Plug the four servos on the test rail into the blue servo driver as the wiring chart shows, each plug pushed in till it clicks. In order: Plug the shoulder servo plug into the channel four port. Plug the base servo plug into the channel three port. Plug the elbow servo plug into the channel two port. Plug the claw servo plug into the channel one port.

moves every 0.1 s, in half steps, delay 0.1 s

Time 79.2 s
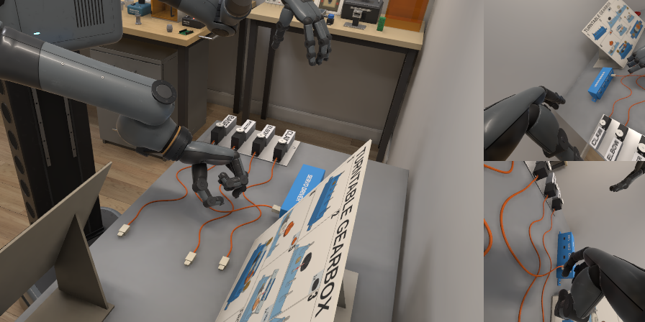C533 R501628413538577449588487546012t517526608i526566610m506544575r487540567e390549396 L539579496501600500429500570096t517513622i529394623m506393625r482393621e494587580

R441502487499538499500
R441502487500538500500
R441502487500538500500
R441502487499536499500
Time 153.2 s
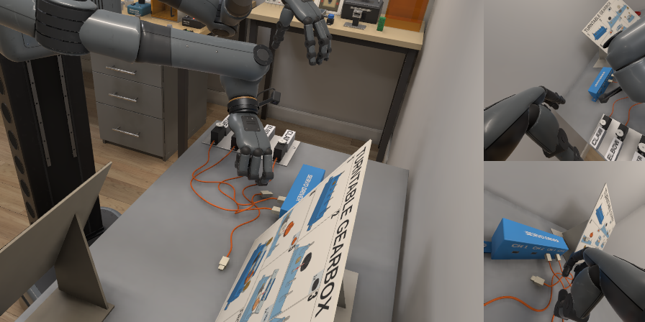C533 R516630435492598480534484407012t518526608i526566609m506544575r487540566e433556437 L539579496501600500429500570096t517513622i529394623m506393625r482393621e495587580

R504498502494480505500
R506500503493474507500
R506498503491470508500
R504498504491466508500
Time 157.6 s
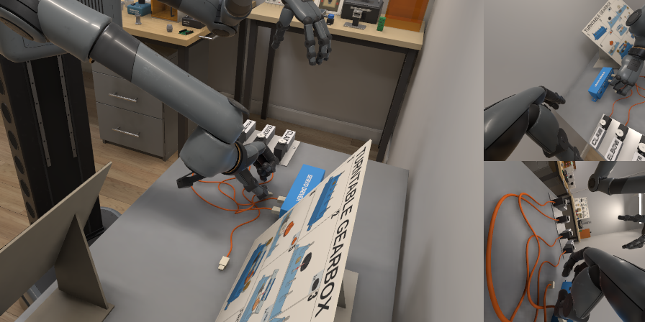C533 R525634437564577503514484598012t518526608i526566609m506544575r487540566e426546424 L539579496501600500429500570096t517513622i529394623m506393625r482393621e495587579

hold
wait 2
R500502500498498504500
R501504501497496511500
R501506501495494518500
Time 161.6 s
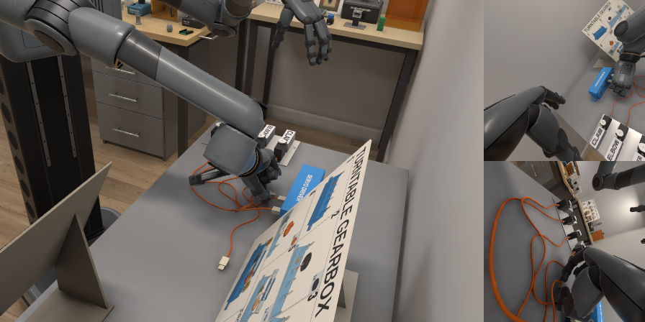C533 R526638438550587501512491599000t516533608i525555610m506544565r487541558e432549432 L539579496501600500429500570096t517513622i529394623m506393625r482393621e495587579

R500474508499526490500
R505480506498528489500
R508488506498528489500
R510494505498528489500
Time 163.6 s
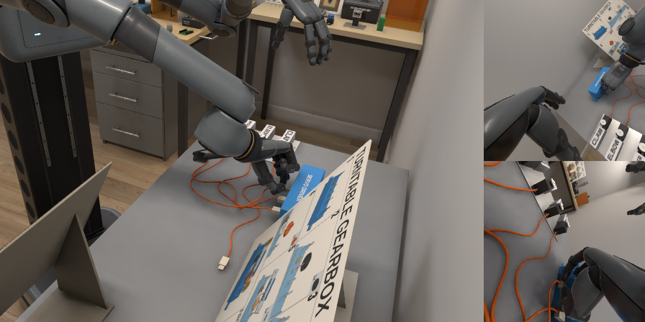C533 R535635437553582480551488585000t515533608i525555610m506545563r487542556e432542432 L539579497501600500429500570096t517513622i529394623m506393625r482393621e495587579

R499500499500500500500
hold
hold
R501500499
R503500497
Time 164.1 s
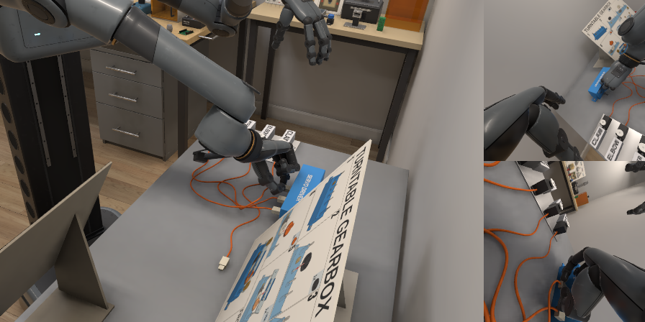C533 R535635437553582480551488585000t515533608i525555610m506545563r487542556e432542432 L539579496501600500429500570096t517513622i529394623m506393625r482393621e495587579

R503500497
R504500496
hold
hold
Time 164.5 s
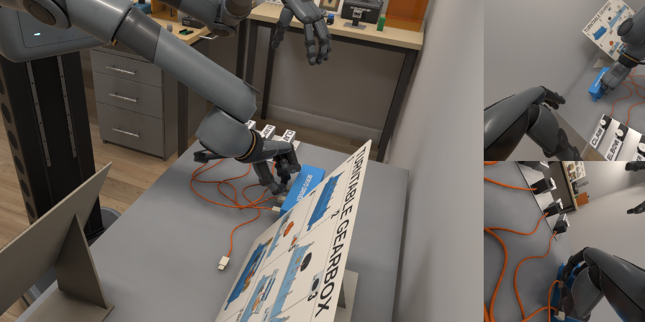C533 R535635437553583480551488585000t515533608i525555610m506545563r487542556e432543433 L539579497501600500429500570096t517513622i529394623m506393625r482393621e495587579

R503500497
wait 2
R504500496
R509500495497502500500
R510500493496504498500
R512500492496504496500
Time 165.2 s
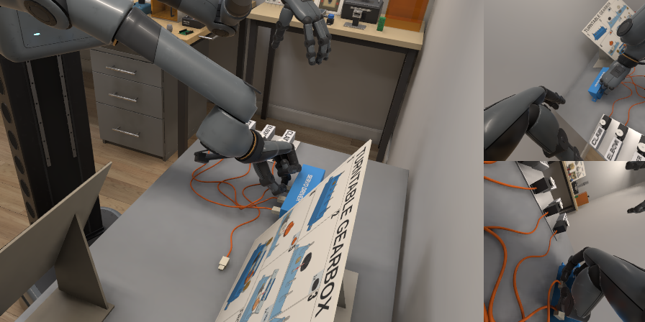C533 R536635437553582478552489585000t515533608i525555610m506545563r487542556e432543434 L539579497501600500429500570096t517513622i529394623m506393625r482393621e495587579

hold
R510500490501502499500
R512498489503502497500
R512500489504500496500
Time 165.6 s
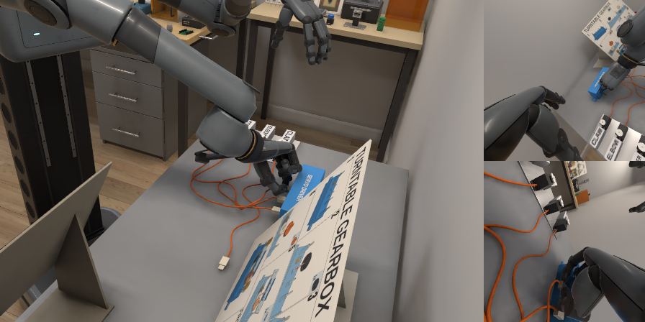C533 R536635437554582478553488584001t516533608i525555610m506545563r487542556e432544433 L539579497501600500429500570096t517513622i529394623m506393625r482393621e495587579

hold
R509500492497500500500
R510500493
hold
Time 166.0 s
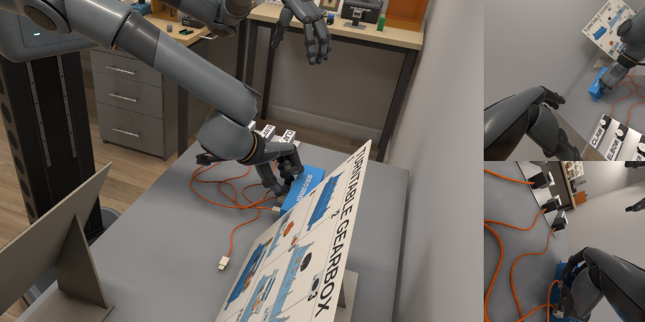C533 R537635436554581479552487584001t515533608i525555610m506545563r487542556e432545433 L539579497501600500429500570096t517513622i529394623m506393625r482393621e495587579

R512500492500502500500
R513500491
hold
hold
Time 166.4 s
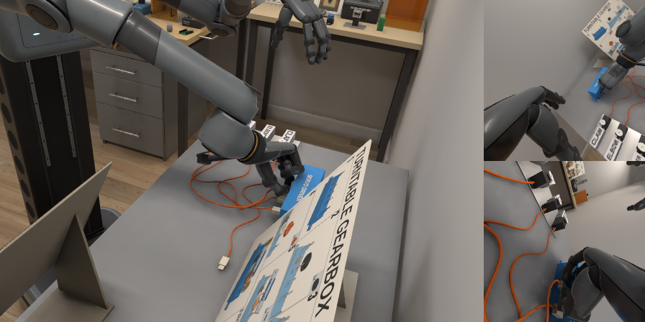C533 R537635436554582479552487584001t515533608i525555610m506545563r487542556e432545434 L538579497501600500429501570096t517513622i529394623m506393625r482393621e495587579

hold
R509500495
R503498497
R500498500
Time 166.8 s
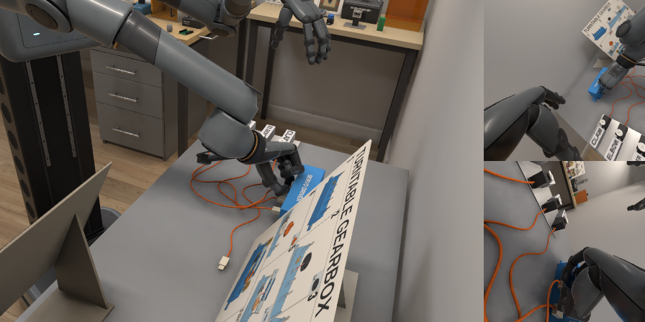C533 R537635436554581478553487584000t515533608i525555610m506545563r487542556e432544433 L539579496501600500429500570096t517513622i529394623m506393625r482393621e495587579

R499500501
hold
hold
R500498503
hold
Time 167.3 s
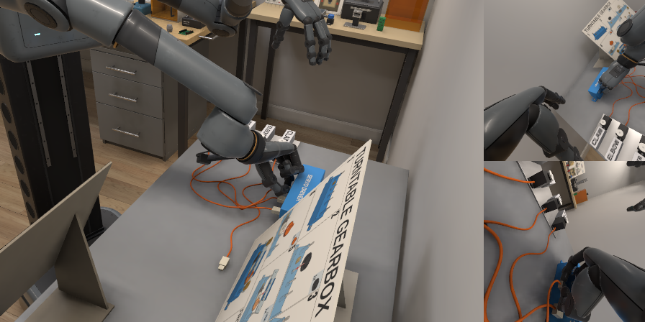C533 R537635436554581478553487584000t515533608i525555610m506545563r486542556e432544433 L539579496501600500429500570096t517513622i529394623m506393625r482393621e495587579

Rt504518490i499483488r500501500
Rt501506497i499494496r500501500
R500498503t500499500i500501500r500499500
Rr500499500
Rt500498500i500503500
Rt500497500i500503500
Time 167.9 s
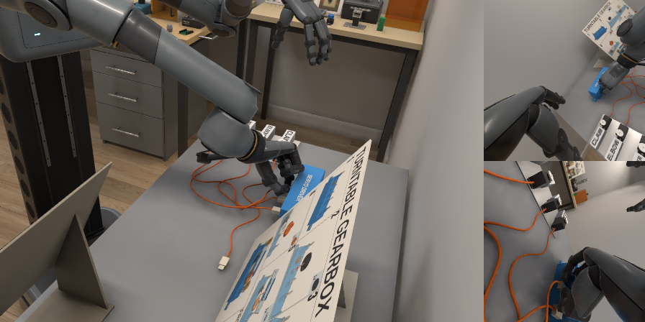C533 R537634436554581478553487584003t515531608i525556610m506545563r487542556e432543433 L539579496501600500429500570096t517513622i529394623m506393625r482393621e495587579

R500500500t501495500i501507500m500500502r500500502
Rt502496499i501506499m500499506r500499505
R500498500t502500499i500502499m500498507r500499507
R496482501t501497499i500505499m500499507r500499506
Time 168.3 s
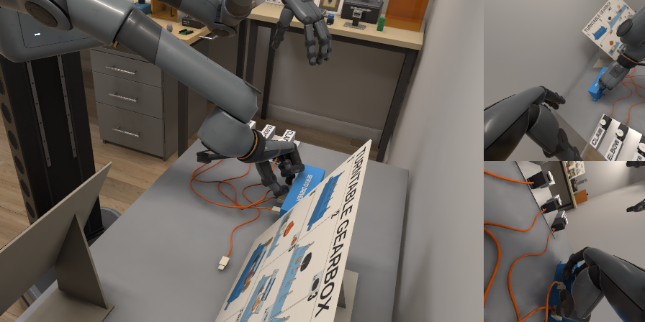C533 R537634437554581478553487584010t516527608i525562610m506544567r487541560e432543433 L539579496501600500429500570096t517513622i529394623m506393625r482393621e495587579

R489460502t501498500m500500505r500499505
R478448488499508499500t500499500i500503500m500501504
R466446469499518499500t500501500r500500502
R459466448499528499500t500501500
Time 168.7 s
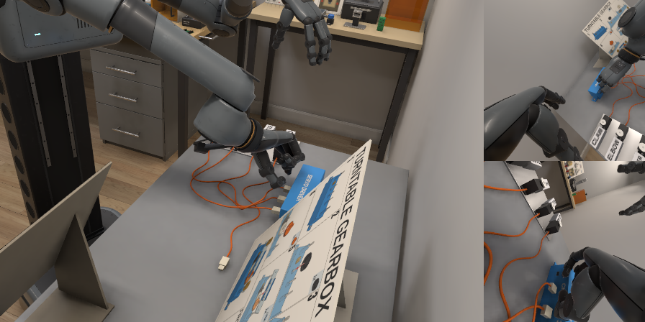C533 R534626435554581475556488582012t517526607i526566609m506544574r487540566e428531428 L539579497501600500429500570096t517513622i529394623m506393625r482393621e495587580

R458490432499534499500
R459504426499536499500
R459508424499538499500
R457506425500538497500
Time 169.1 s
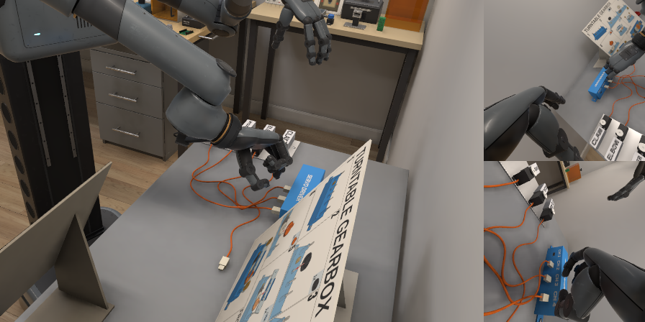C533 R523624418545579460577487562012t517527607i526566609m506544575r487540567e418529416 L539579496501600500429500570096t517513622i529394623m506393625r482393621e495587579

R457504425499538496500
R457504425497536497500
R459506424497536497500
R461508427497538497500
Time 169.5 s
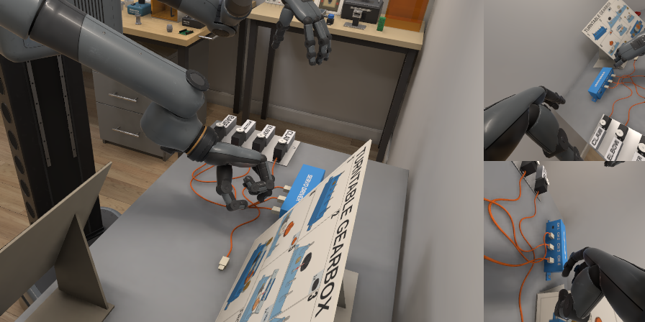C533 R515624403536578449590486541012t517527607i526566609m506544575r487540567e406535405 L539579496501600500429500570096t517513622i529394623m506393625r482393621e495587579

R461512429499538499500
R469528441499532499500
R476548457499524499500
R487546477499516499500
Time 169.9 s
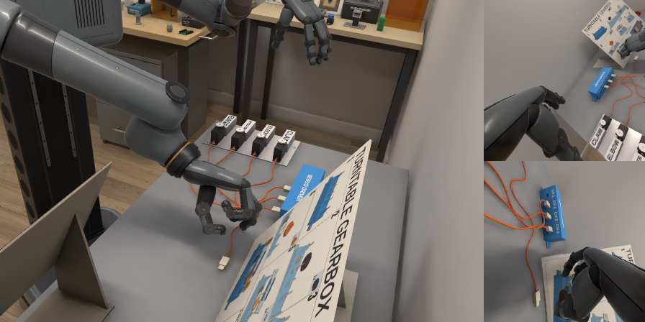C533 R506631387521577440598485515012t517527607i526566609m506544575r487540567e402542402 L539579496501600500429500570096t517513622i529394623m506393625r482393621e495587579

R495532489499510499500
R499516496
hold
hold
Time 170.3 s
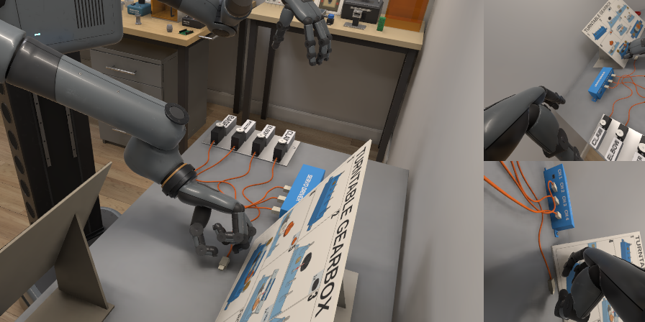C533 R505635386519577439598484511012t517527607i526566609m506544575r487540567e402546402 L539579496501600500429500570096t517513622i529394623m506393625r482393621e495587579

R499500501
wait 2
R500500500
R500504500500506500500
R500508503499512501500
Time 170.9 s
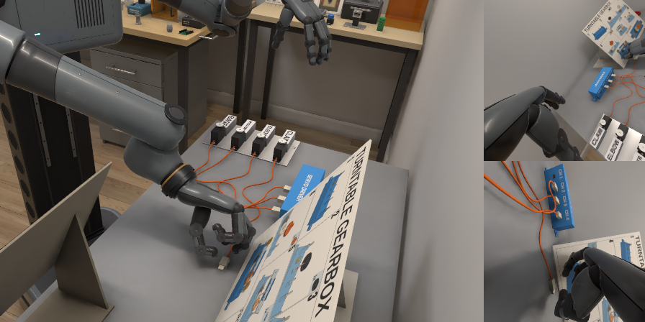C533 R505636386518577438598484509012t517527607i526566609m506544575r487540567e403546402 L539579496501600500429500570096t517513622i529394623m506393625r482393621e495587579

R500510506499514501500
R500510506500516500500
R499512501
R499510501500504500500
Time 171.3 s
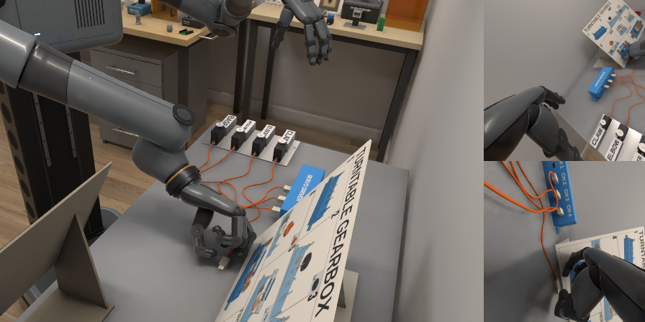C533 R505639387512577437599485500012t517527607i526566609m506544575r487540567e405549403 L539579497501600500429500570096t517513622i529394623m506393625r482393621e495587579

R497508497
R496508498
R497508500
R496506501
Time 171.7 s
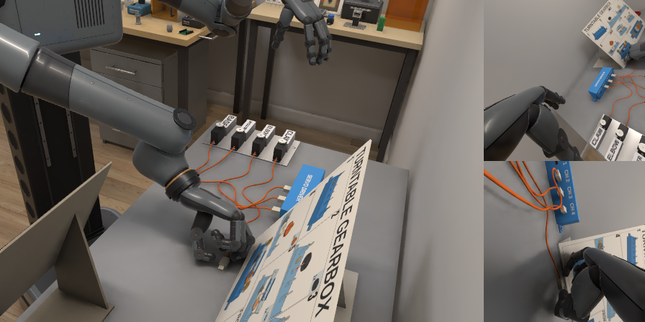C533 R504640386511576437599485499012t517527607i526566609m506544575r487540567e405550404 L539579496501600500429500570096t517513622i529394623m506393625r482393621e495587579

R497506500
R496506498
R499506499
R500508500
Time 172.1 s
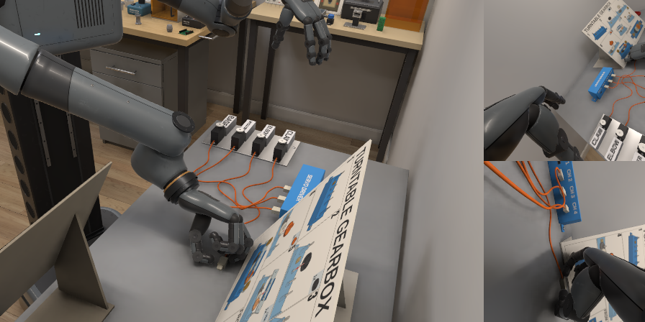C533 R504641386511576437599485499012t517527607i526566609m506544575r487540567e405551403 L539579496501600500429500570096t517513622i529394623m506393625r482393621e495587579

R500500500
hold
hold
hold
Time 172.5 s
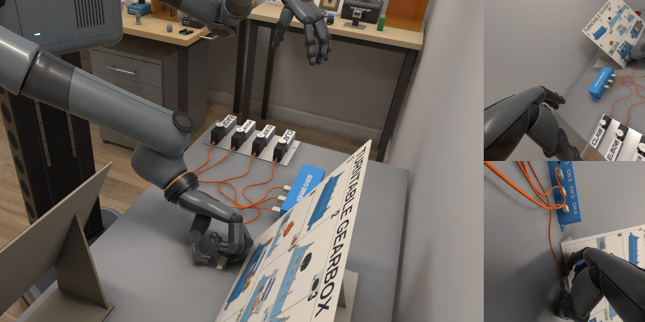C533 R504641386511577437599485499012t517527607i526566609m506544575r487540567e405551403 L539579496501600500429500570096t517513622i529394623m506393625r482393621e495587579

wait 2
Rt500502500i500498500
Rt500504500i499495500
R500500497t500504500
Rt500503500i499495500
Ri499495500
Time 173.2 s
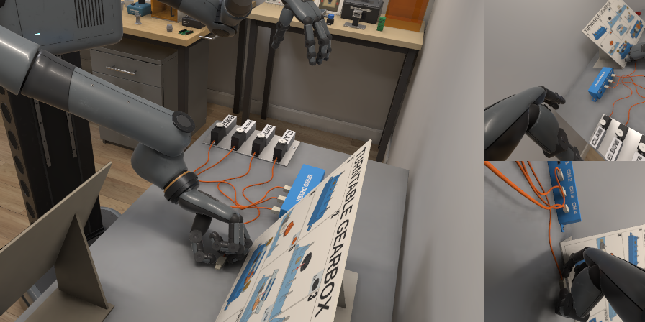C533 R504641386511577437599485499006t517530607i525561609m506544575r487540567e405551403 L539579496501600500429500570096t517513622i529394623m506393625r482393621e495587579

R500500500t500502500i499495500
Rt500502500i499495500
Rt501504498i499494497m500500499r500500499
Rt502512493i499488492m500500497r500500497
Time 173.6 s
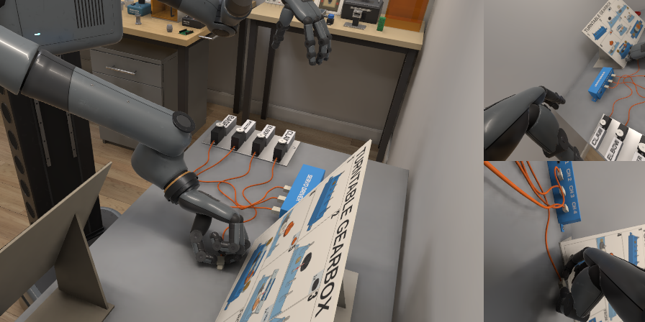C533 R504641386511577437599485499002t517531608i525556609m506544574r487540566e405551404 L539579497501600500429500570096t517513622i529394623m506393625r482393621e495587579

Rt503516491i499486490
Rt503512494i499490494m500500497r500500497
R501490504500498500500t502510496i499492496m500500497r500500497
R504474513500494500500m500500497r500500497
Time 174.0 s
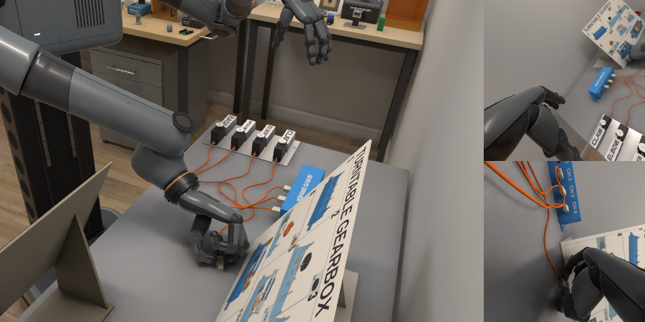C533 R504641386511577437599485499001t516532607i525556608m506544571r487540563e405550403 L539579496501600500429500570096t517513622i529394623m506393625r482393621e495587579

R506456521500490500500m500500497r500500497
R510446531499486501500t503510496m500500497r500500497
R515450546499478501500
R521466563499470501500m500500497r500501498
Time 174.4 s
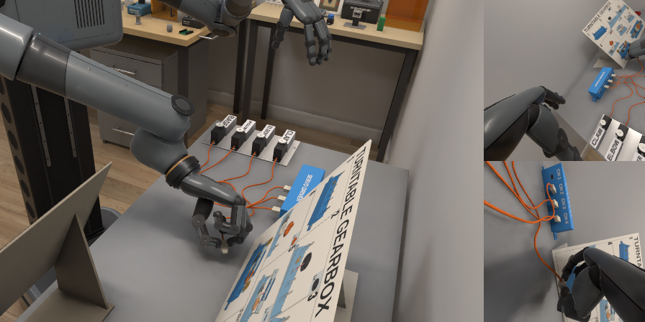C533 R506630393518576438598485511001t516533607i525556609m506544567r487540559e404542403 L539579496501600500429500570096t517513622i529394623m506393625r482393621e495587579

R526482574500466503500
R528492580500464503500
R527494579501464501500m500501498r500501499
R527494579501464501500
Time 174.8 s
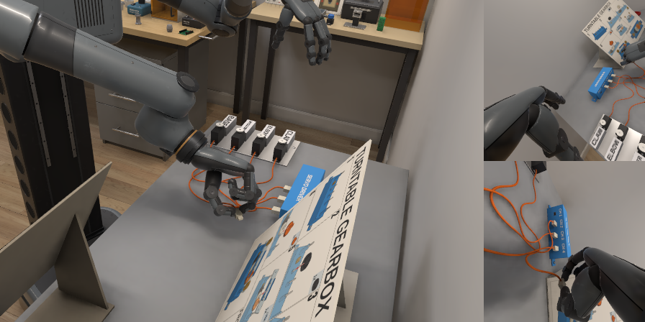C533 R513627410533576445592487537001t516533607i525556609m506544564r487542557e407539405 L539579496501600500429500570096t517513622i529394623m506393625r482393621e495587579

R527494579500464500500
R527494579499464501500
R527494576500464503500
R529494577501464501500
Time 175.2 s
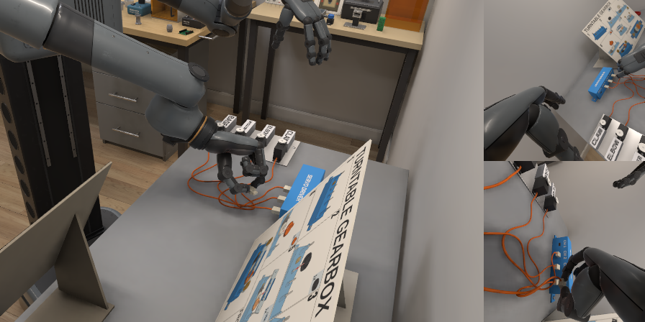C533 R519626428546577455579488561001t516533607i525556609m506545563r487542557e414535411 L539579496501600500429500570096t517513622i529394623m506393625r482393621e495587579

R527494576501466501500r500501500
R527494576500464503500
R532500569499464501500
R537516551499468501500
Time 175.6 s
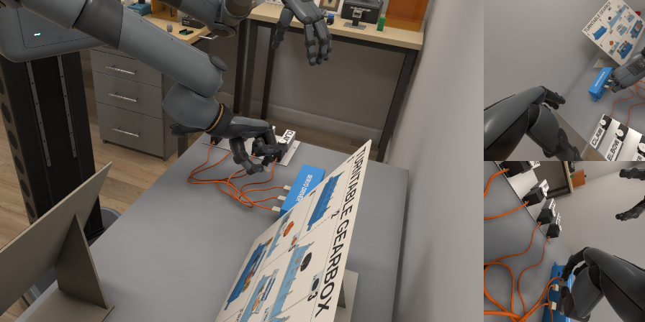C533 R526625445555577469560489579001t516533607i525556609m506545563r486543557e423531422 L539579496501600500429500570096t517513622i529394623m506393625r482393621e495587579

R539530527501474501500t503512494i499489494
R537536501501480501500t504514493i499488493
R530534488500486500500t504516492i499486491
R522526491500492500500t505518491i499484490
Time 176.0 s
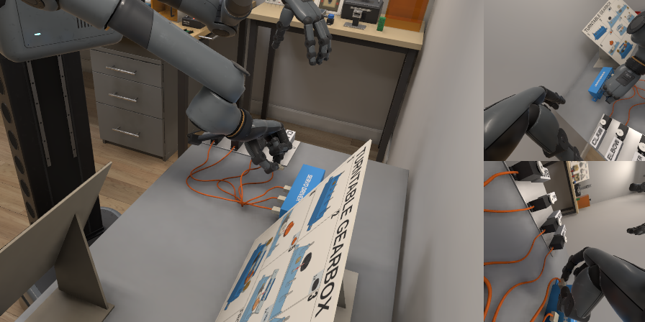C533 R534632448558578477547490588001t516533607i525556609m506545563r486543557e431539431 L539579497501600500429500570096t517513622i529394623m506393625r482393621e495587579

R511516495500496500500t505520489i499483488
R504506499
Rt504515492i499486492r500500499
Rt503511494i499490494m500500499
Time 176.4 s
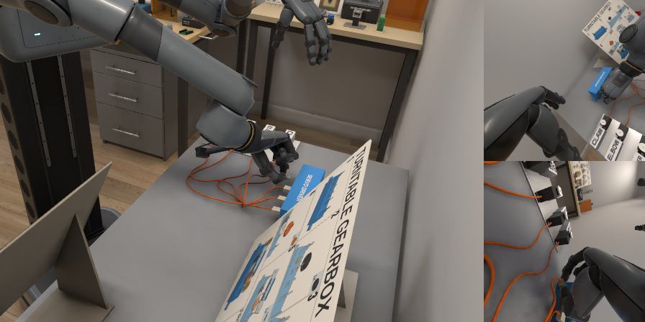C533 R536634447559578479545490589001t516533608i525556609m506545563r486543557e432542433 L539579496501600500429500570096t517513622i529394623m506393625r482393621e495587579

Rt503510495i499491495
hold
Rm500500501
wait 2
R510500496500504494500
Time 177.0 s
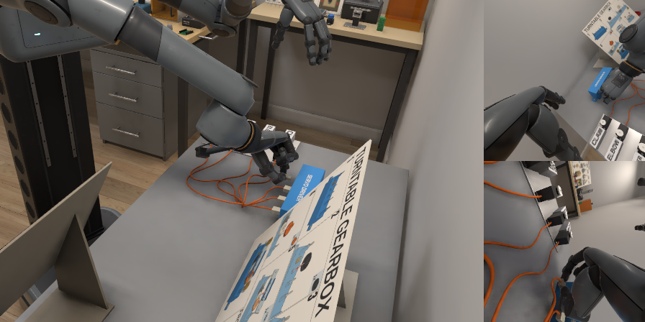C533 R536634447559578479545490589001t516533608i525556609m506545563r486543556e432542433 L539579496501600500429500570096t517513622i529394623m506393625r482393621e495587579

R520500492500506492500
R517500492502506493500
R511500495502504496500
hold
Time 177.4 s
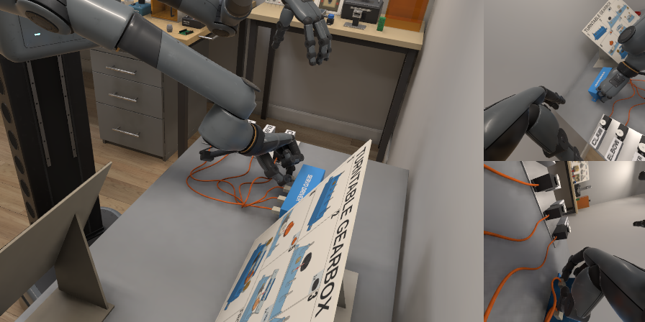C533 R540635445562575477548487587001t516533608i525556609m506545563r486543556e432546432 L539579496501600500429500570096t517513622i529394623m506393625r482393621e495587579

hold
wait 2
R503500500
hold
R506500500
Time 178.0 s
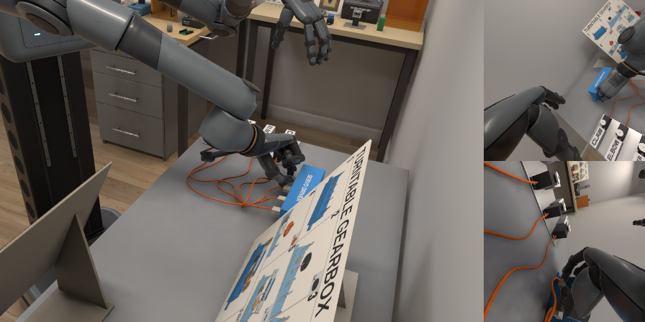C533 R540634445562575477548487587001t516533608i525556609m506545563r486543556e432546432 L539579496501600500429500570096t517513622i529394623m506393625r482393621e495587579

R507502499
R506502497t503512494i499490494r500500501
Rt504514493i499488493
R502500496t504516492i499486491
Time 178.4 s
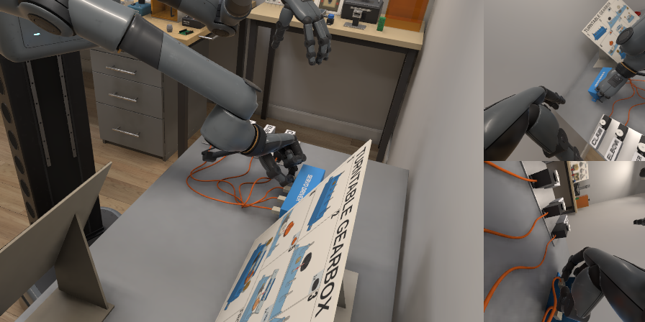C533 R540634445562575477548487587001t516533607i525556609m506545563r486543556e432546433 L539579497501600500429500570096t517513622i529394623m506393625r482393621e495587579

Rt505518490i499484489
Rt505520489i499483488
Rt505521488i499482487
hold
R503502497
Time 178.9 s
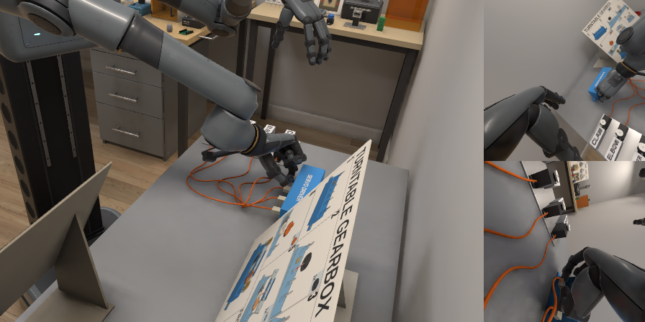C533 R540634445562575477548487587001t516533607i525556609m506545563r486543557e432546433 L539579497501600500429500570096t517513622i529394623m506393625r482393621e495587579

hold
hold
R504502496499502499500
hold
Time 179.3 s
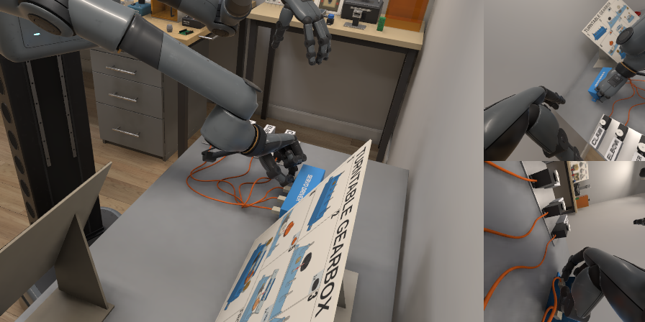C533 R540634445562575477548487587001t516533607i525556609m506545563r486543557e432546433 L539579497501600500429500570096t517513622i529394623m506393625r482393621e495587579

R504502496500502497500
R504504496
R504504496500502497500
hold
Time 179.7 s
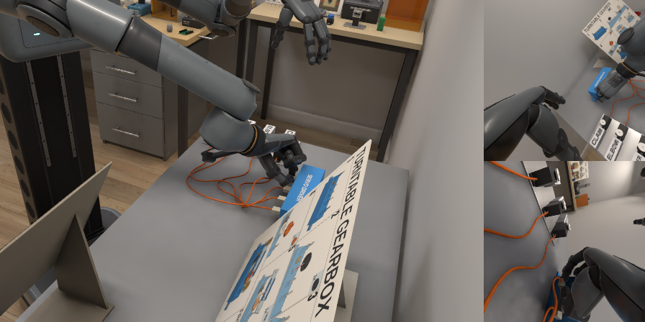C533 R541634445563574476549487586001t516533607i525556609m506545563r486543557e431547432 L539579497501600500429500570096t517513622i529394623m506393625r482393621e495587579

R504504496
hold
R506504495
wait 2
R507504493500500497500t504520489
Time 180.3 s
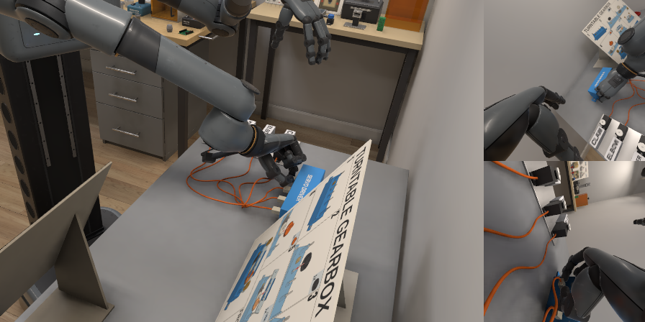C533 R541635445563574476549486586001t516533607i525556609m506545563r486543557e431547432 L539579497501600500429500570096t517513622i529394623m506393625r482393621e495587579

R509502492499500493500
R509502489500500492500
R510500488500502492500
R512500486
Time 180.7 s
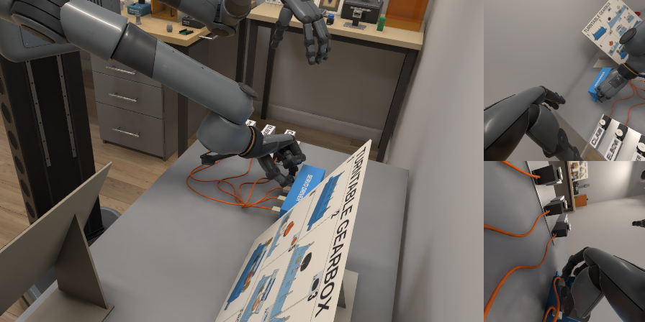C533 R541634445566571476548484586001t516533607i525556609m506545563r486543557e430550429 L539579497501600500429501570096t517513622i529394623m506393625r482393621e495587579

R510500488497500497500
R512500489
R513500488500502497500
hold
